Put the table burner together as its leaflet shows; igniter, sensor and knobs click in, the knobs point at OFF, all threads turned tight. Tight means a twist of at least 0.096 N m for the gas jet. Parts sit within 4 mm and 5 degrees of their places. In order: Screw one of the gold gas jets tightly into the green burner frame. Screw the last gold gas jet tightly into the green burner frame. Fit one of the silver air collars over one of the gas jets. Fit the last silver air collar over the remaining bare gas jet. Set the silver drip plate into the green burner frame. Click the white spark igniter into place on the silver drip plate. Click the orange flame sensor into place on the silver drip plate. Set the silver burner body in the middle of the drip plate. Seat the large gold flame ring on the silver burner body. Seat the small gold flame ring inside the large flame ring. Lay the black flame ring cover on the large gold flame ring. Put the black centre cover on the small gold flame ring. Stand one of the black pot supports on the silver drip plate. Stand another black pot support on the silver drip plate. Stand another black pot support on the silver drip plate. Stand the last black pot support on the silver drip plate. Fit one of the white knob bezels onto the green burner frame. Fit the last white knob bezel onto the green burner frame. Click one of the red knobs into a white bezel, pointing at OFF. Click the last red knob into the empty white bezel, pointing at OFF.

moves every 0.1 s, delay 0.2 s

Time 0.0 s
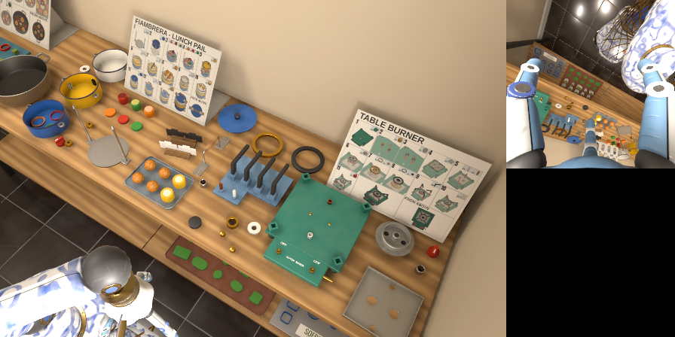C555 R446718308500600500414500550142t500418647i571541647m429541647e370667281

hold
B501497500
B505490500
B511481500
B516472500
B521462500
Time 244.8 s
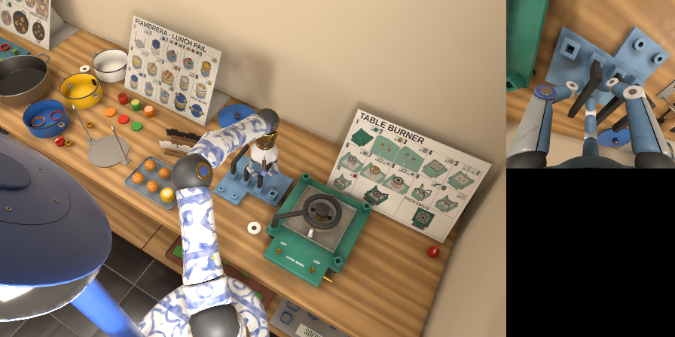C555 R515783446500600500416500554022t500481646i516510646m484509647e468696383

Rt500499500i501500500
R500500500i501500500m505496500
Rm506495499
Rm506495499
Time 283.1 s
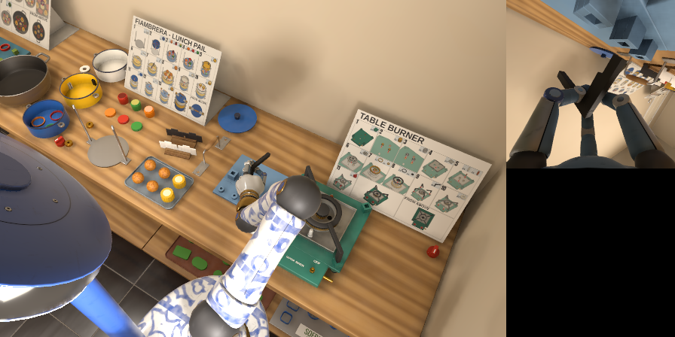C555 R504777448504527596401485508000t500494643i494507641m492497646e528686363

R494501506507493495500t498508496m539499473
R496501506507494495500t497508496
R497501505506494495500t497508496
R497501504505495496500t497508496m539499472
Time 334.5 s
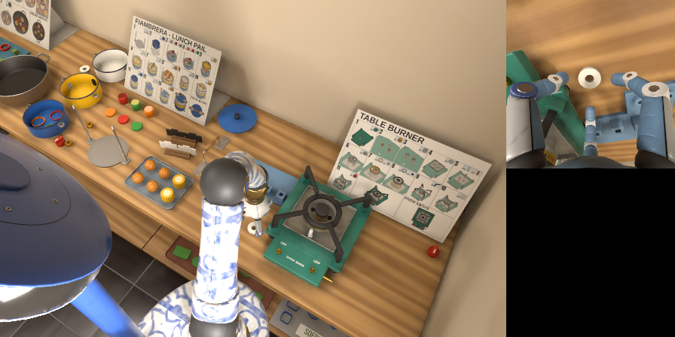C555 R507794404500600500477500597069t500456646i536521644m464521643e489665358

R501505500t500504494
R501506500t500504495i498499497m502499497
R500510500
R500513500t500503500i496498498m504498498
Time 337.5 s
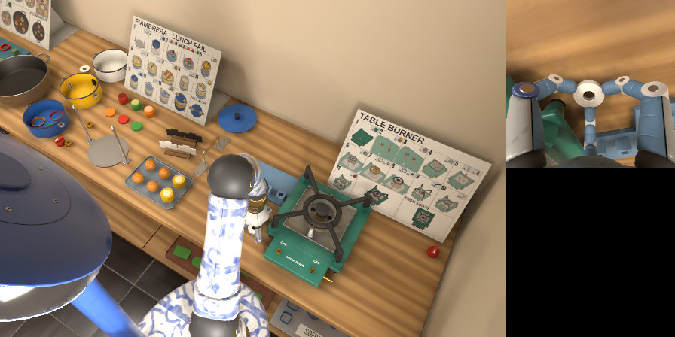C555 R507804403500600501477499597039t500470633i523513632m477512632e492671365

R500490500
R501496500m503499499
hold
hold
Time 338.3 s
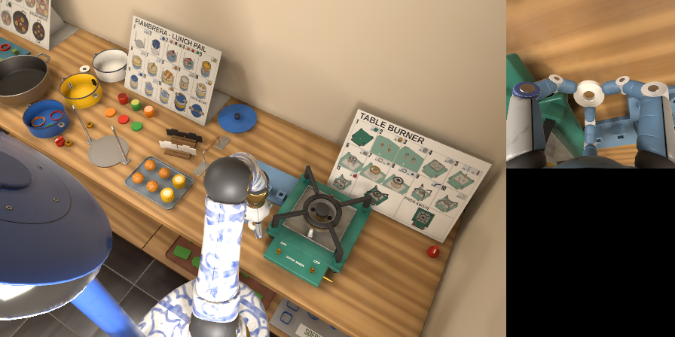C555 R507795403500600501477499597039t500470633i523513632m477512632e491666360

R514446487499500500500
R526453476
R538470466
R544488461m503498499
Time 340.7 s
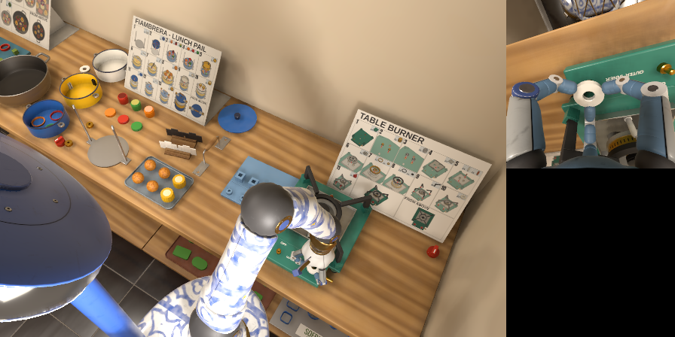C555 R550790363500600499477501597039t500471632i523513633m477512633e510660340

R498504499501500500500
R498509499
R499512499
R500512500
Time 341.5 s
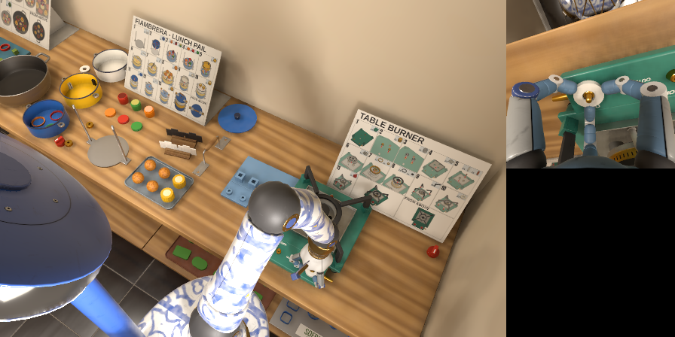C555 R549796363500600500477500597039t500471632i523512633m477512632e513662343

hold
Rt500501500i499499500m502499500
Rt500501500i499500500m500499500
Rt500499500i501500500m499500500
Rt500498500i502501500m498501500
Rt500497500i502501500m498502500
Rt500497501i503502500m497502500
Rt500497501i503502500m497502500
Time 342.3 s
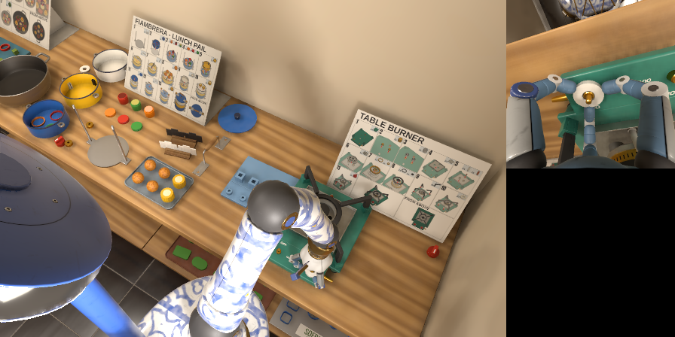C555 R549796363500600500477500597042t500469632i524513632m476512632e513663343

Rt500497501i503502500m497502500
Ri503502501m497501501
Rt500497501m498501501
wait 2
R500491500
R499480501t500498502
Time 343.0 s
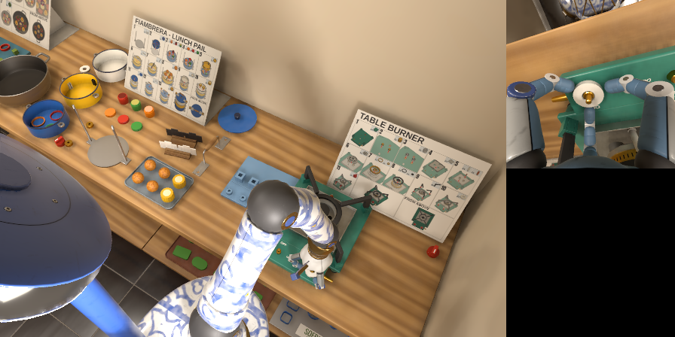C555 R549796363500600500477500597048t500466632i527515632m472514632e513663344

R493473505t500502500m500501500
R486471512i499500500
R477470522t500503499
R468471529
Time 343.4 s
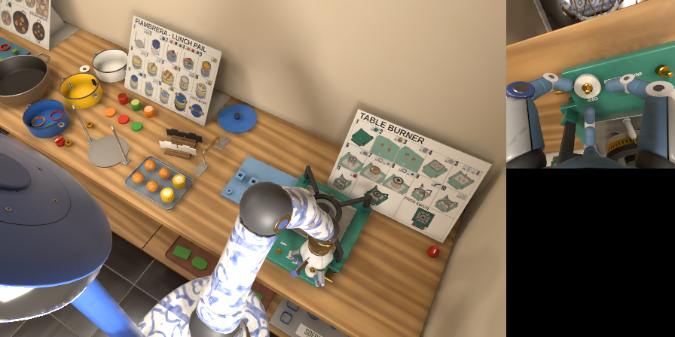C555 R548790364500600500477500597051t500464634i528515633m472515633e508659340

R461473532t500501500m500501500
R456475533t500501500i500501500
R453477531
R451479529
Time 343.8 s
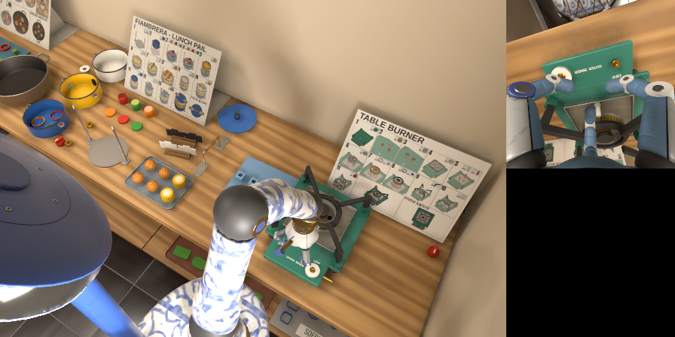C555 R536778375501600500477500597048t500467633i528515633m472515633e497655335

R448482526
R446483523
R444484519
R442484515
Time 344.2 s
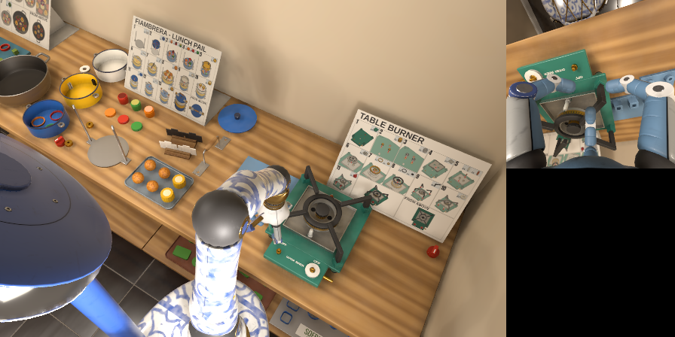C555 R516769388501600500477500597048t500468633i528516633m472516633e489652331

R441485510
R441486507
R441487502
R440488498
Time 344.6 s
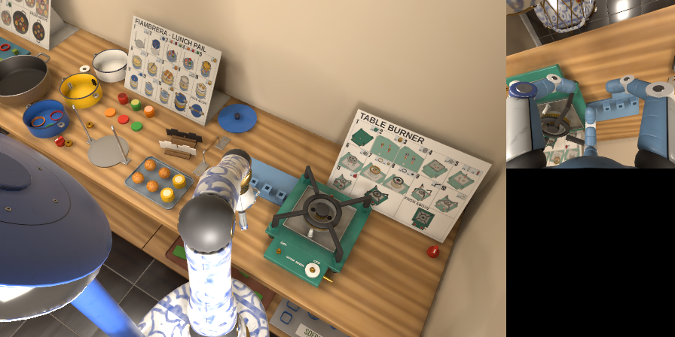C555 R492762394501600500477500597048t500468633i528516633m472516633e484651328

R441488494499500501500
R444490492
R450495491
R459500491
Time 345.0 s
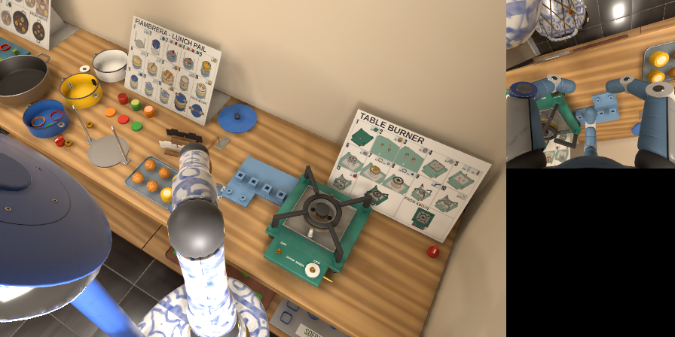C555 R468757394501600500477500597048t500468633i528516633m472516633e480651326

R472506493
R484510496
R493508498
hold
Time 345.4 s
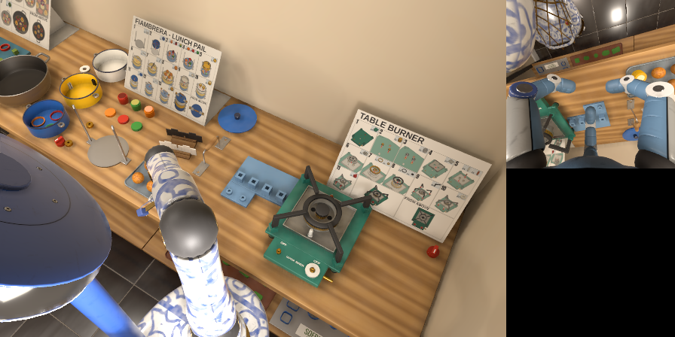C555 R450756391501600500477500597048t500468633i528516633m472516633e477651326

hold
hold
hold
hold
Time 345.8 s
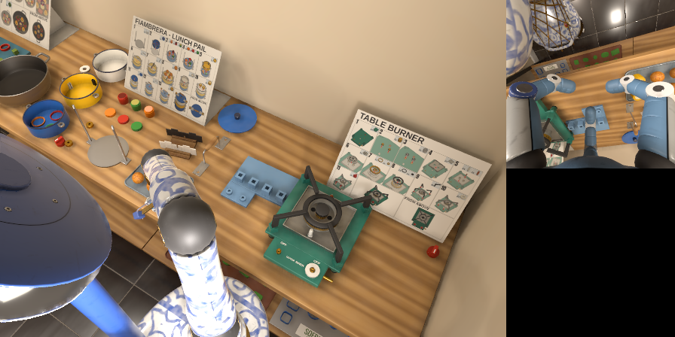C555 R448758391500600500477500597048t500468633i528516633m472516633e476651327

hold
B500502500
B500506500
B501509500
B501511500
B501514500
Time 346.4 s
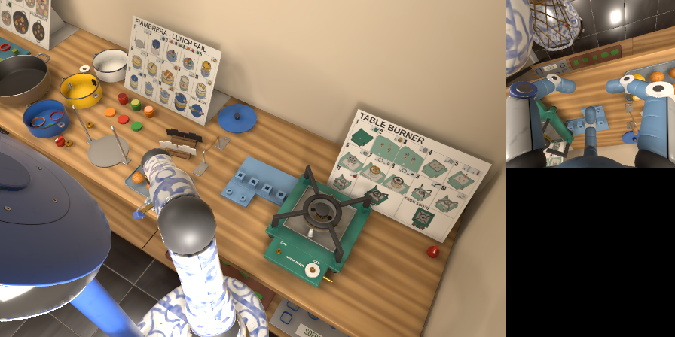C555 R448758391500600500477500597048t500468633i528516633m472516633e475651328

B501517500
B501520500
B501522500
B501525500
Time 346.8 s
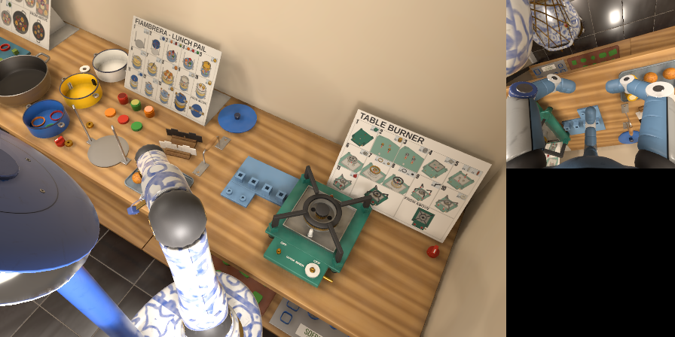C555 R443758395500600500477500597048t500468633i528516633m472516633e471651331

B501528501
B502531501
B502533500
B502535500
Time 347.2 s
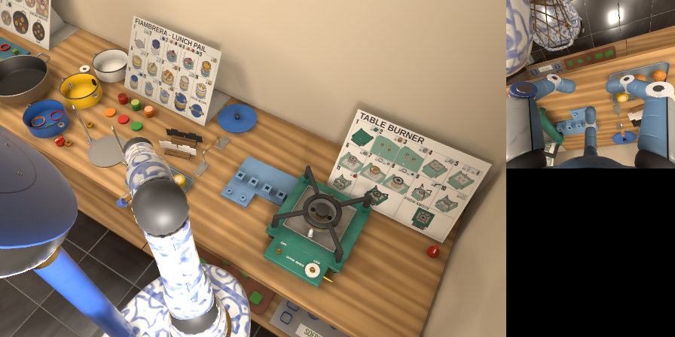C555 R435758400500600500477500597048t500468633i528516633m472516633e462651337

B502537500
B502540500
B502542500
B503544500
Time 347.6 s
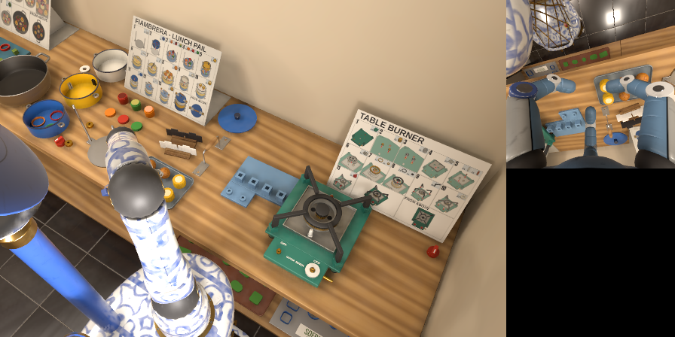C555 R423758409500600500476500597048t500468633i528516633m472516633e450651346

B503545501
B502547501
B502549500
B503551500
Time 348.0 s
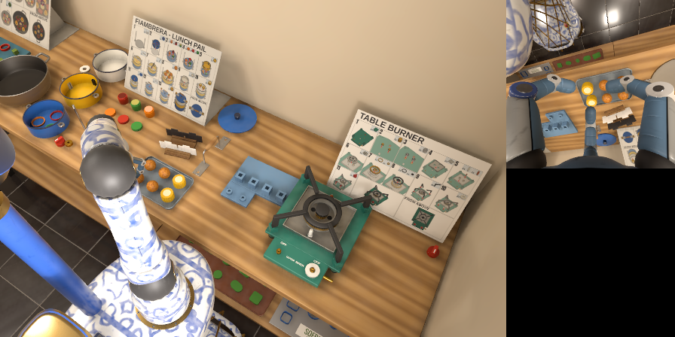C555 R408758419500600500476500597048t500468633i528516633m472516633e436651356

B503552500
B503552501
B503553501
B503555500
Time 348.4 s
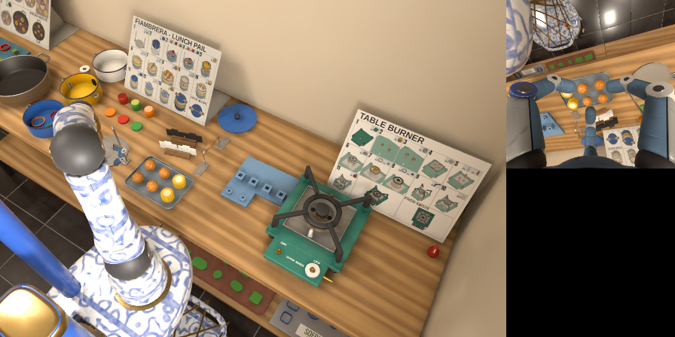C555 R391758432500600500476500597048t500468633i528516633m472516633e419651368

B503556500
B503556500
B503556501
B503557500
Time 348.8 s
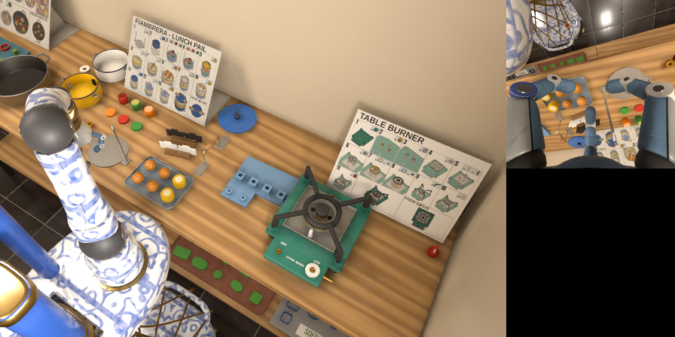C555 R372758445500600500476500597048t500468633i528516633m472516633e400651381

B503557500
B503557500
B503557501
B503557501
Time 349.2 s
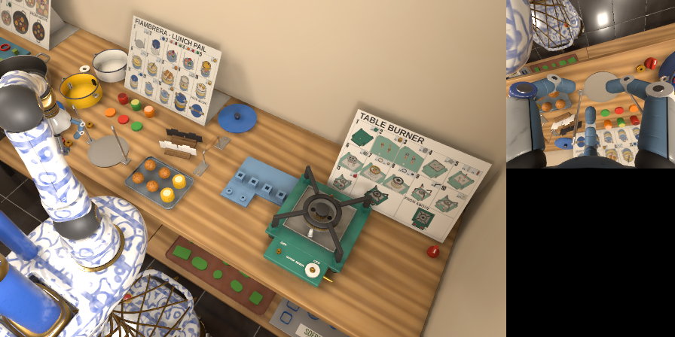C555 R353758458500600500476500597048t500468633i528516633m472516633e381651395

B503556501
B503555500
B504554500
B503553500
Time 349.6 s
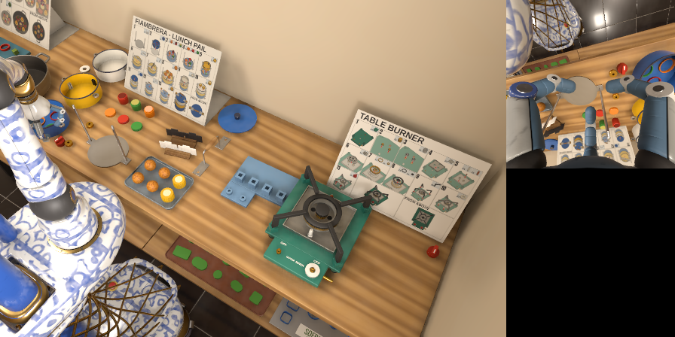C555 R333758472500600500476500597048t500468633i528516633m472516633e361651409

B503553501
B503551501
B503550500
B502548500
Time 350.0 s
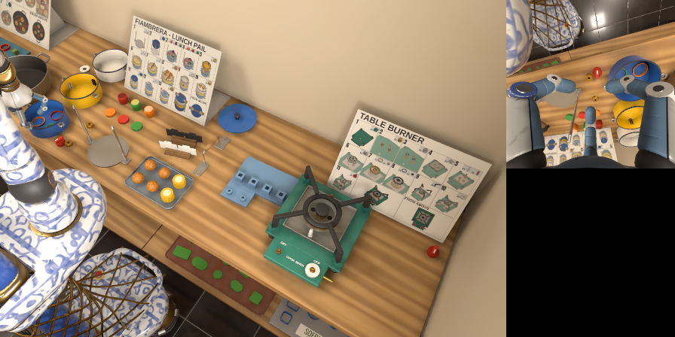C555 R315758485500600500476500597048t500468633i528516633m472516633e343651422

B502547500
B503545501
B503544500
B502542500
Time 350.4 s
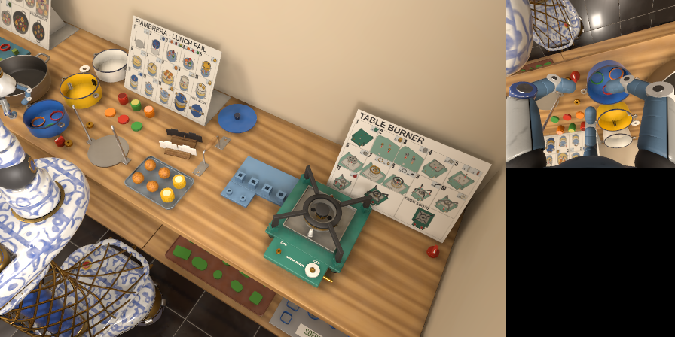C555 R298758496500600500476500597048t500468633i528516633m472516633e326651433

B502539500
B502536501
B502534500
B502533500
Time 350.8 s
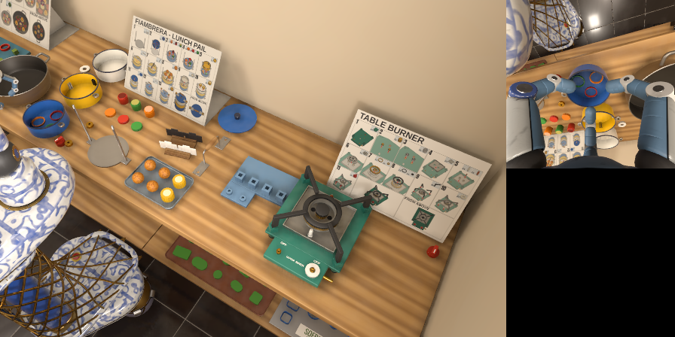C555 R284758506500600500476500597048t500468633i528516633m472516633e312651443

B502530500
B501527500
B501524500
B501522500
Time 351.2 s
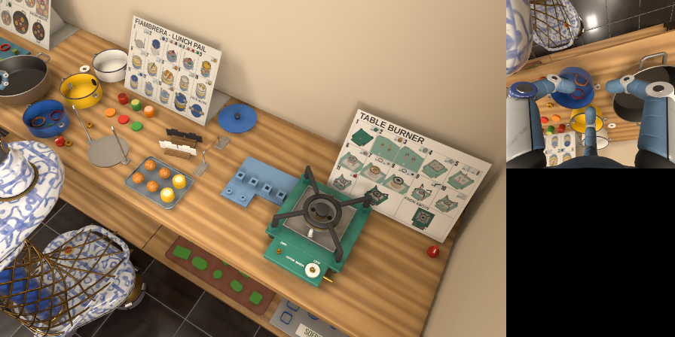C555 R273758514500600500476500597048t500468633i528516633m472516633e301651451

B501519501
B501516501
B501514500
B501511500
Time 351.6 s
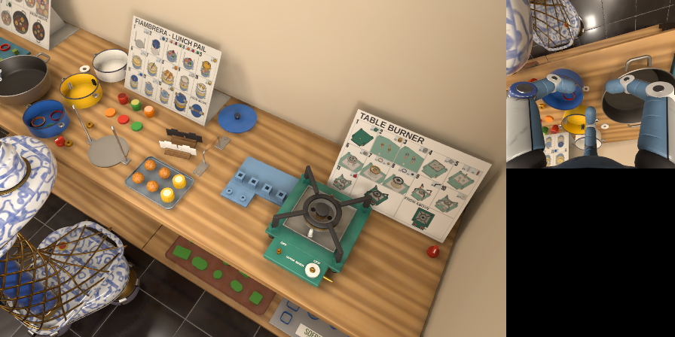C555 R265759520500600500476500597048t500468633i528516633m472516633e293651456

B500508500
hold
B500502500
hold
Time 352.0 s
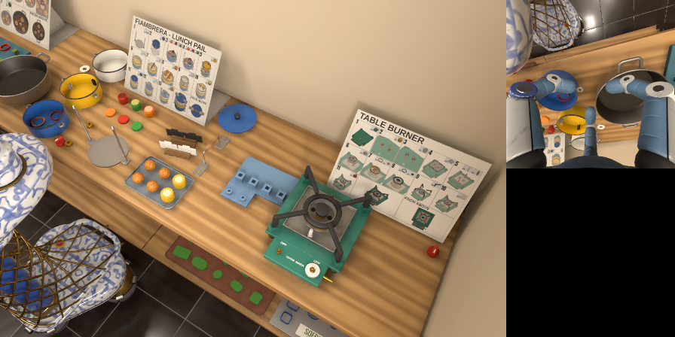C555 R261758522500600500475500597048t500468633i528516633m472516633e289651459

hold
hold
hold
hold
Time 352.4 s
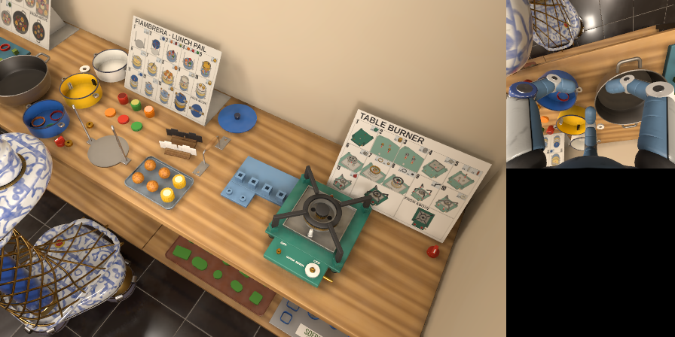C555 R261758523500600500475500597048t500468633i528516633m472516633e289651460

R501499501
R506493508500499500500
R514488518500498500500
R524491531500496500500
R531498541500494500500
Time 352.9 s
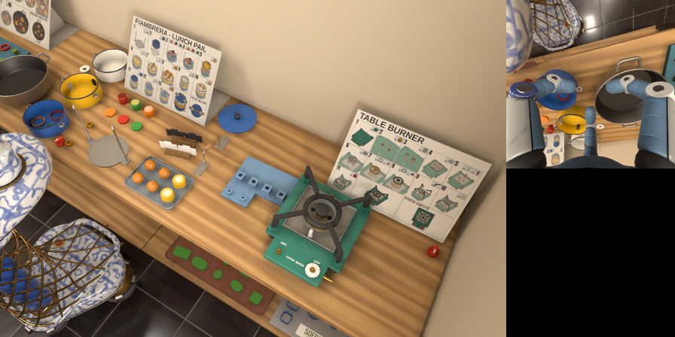C555 R262757524500600500475500597048t500468633i528516633m472516633e289652460

R535505547500494500500
R536509548500494500500t500499501i501500501m500500501
R536512548501494500500
R536514547501494500500
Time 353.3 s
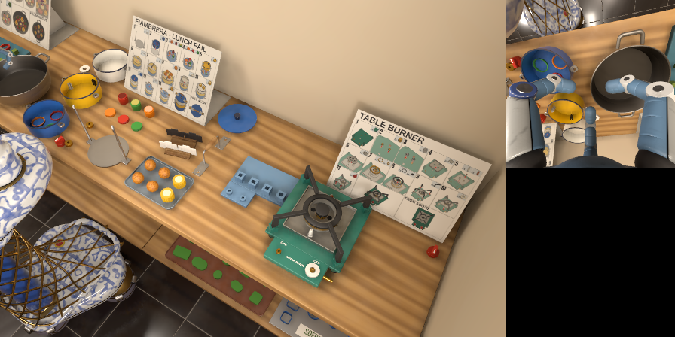C555 R273756539500600499468501595048t500468633i528516633m472516633e290654469

R536515547501494499500
R535516547501494499500t500500501m499501501
R534518546502494500500
R534520546502494500500
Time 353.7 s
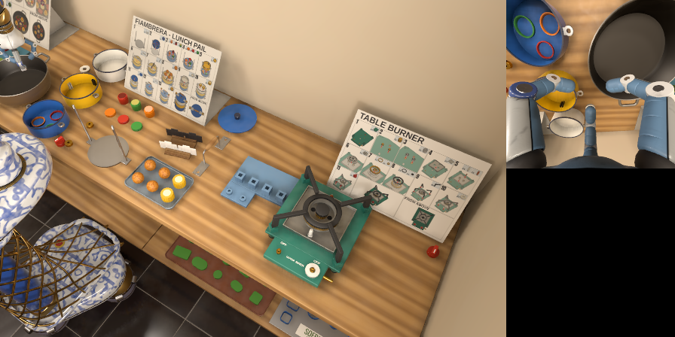C555 R289761558500600498460501592050t500467634i529516634m472516634e294662486

R535521546501494500500
R534522545501494500500t500499500i501501501
R533525544502495500500
R532527542502495500500
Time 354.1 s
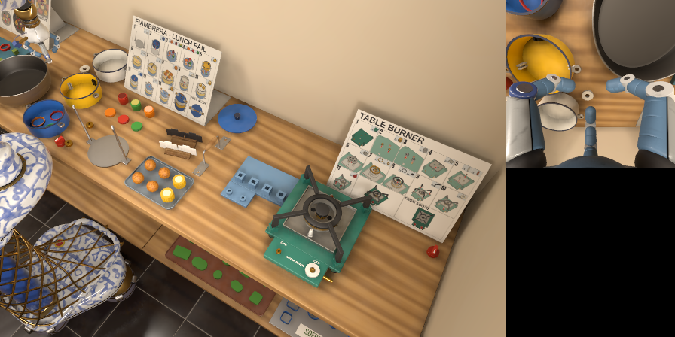C555 R303769577500600499452501588050t500467635i529516634m471517634e300675502

R527530537501495500500
R521531529501496499500
R512528518
R504522507
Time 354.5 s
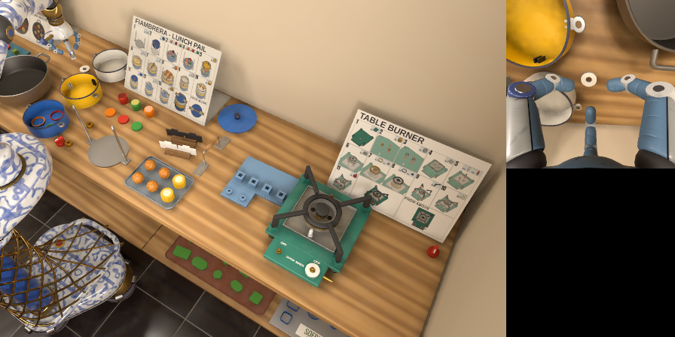C555 R317780594499600498445501584052t500466634i529517635m471517634e307697516

R500513502
R500507500501500500500
hold
R500501500
